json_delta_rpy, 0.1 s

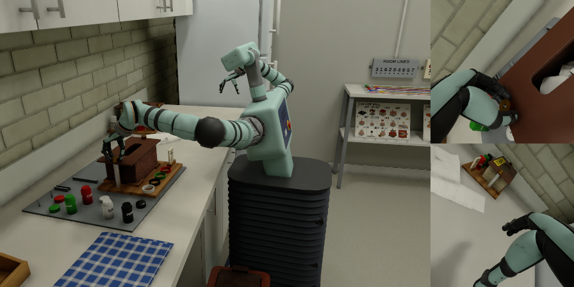R 326 -392 193, 0 0 -100, 100 0 0, 81, tips 13 -10 103, 18 89 104, 3 90 105. L 516 459 141, -2 0 -100, -100 -10 2, 19, tips 14 -24 104, 21 -55 105, 6 -57 105. Base. Camera -151 1392 640, 28 -88 -38, -95 -30 -1

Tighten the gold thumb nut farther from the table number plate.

{"left": {"position": {"x": 0.2, "y": 0.5, "z": -0.4}, "rotation": {"roll": 0.1, "pitch": 0.0, "yaw": 12.0}, "grip": 0.25, "index": {"index_x": -0.9, "index_y": 0.6, "index_z": 0.1}}}
